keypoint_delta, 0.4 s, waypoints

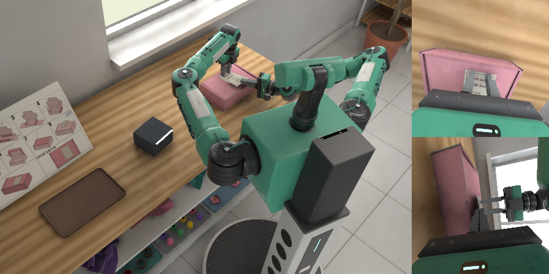R 232 1208 1447, -90 14 42, -12 -99 6, 0. L 154 1211 1514, 0 100 1, 69 -1 72, 26. Base. Camera 1293, 4 74 67, 100 -5 0

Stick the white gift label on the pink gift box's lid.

R501495500501512500498489501 L501506501502499500496499494 B500500500
